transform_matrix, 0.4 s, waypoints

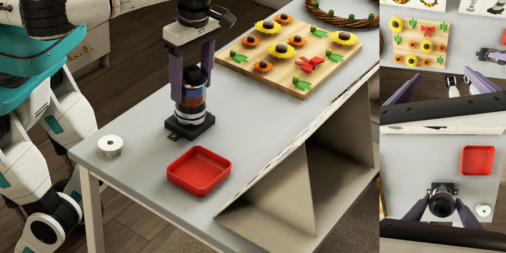R 509 -83 105, 0 0 -100, -38 -93 0, 77. L 522 196 259, 0 0 -100, 0 -100 0, 128. Camera 943 -1141 889, -30 73 -61, 92 40 3
right matrix: 0.925 -0.379 0.001 0.509 -0.379 -0.925 -0.001 -0.083 0.001 0.000 -1.000 0.105; gripper: 0.077
left matrix: 1.000 0.000 0.000 0.522 0.000 -1.000 0.000 0.196 0.000 0.000 -1.000 0.259; gripper: 0.128

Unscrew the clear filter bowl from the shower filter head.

right matrix: 0.291 -0.957 0.000 0.509 -0.957 -0.291 -0.003 -0.083 0.002 0.001 -1.000 0.105
